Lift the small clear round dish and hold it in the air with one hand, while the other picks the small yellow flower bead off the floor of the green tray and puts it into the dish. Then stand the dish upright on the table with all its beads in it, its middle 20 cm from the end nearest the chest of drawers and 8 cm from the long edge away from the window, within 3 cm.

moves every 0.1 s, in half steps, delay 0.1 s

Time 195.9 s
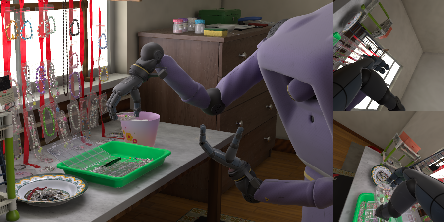C514 R472602656499600499414498449060t517503606i526579607m507579607e543602702 L542603616500400500600500494083t517511604i526408607m507408607e621625575

R571470451500464500500 L473498518e456488508
R569470452499464498500 L475498519e456488508
R570470454499464498500 L478500517e462488509
R570470454500464500500e487488490 L480500513e466488511
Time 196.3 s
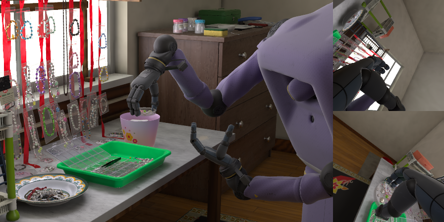C514 R489594644499600498433498426060t517503606i526579607m507579607e544603699 L535603621500400500600500494083t517511604i526408607m507408607e613623578

R572468453500462500500e477476510 L483498511e472490509
R570470454500464500500e470464523 L487498510e478492507
R572474455499464498500e468460524 L494500505
R577478459499464498500e474466512
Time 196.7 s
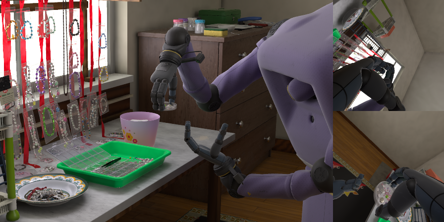C514 R504588634498600498456498410060t517503606i526579607m507579607e540598700 L531602623500400500600500494083t517511604i526408607m507408607e607621580

R580486464499466498500e482476503
R583492467499466498500e489482498
R578500473499470498500e496494491
R569504478500474500500e502504483
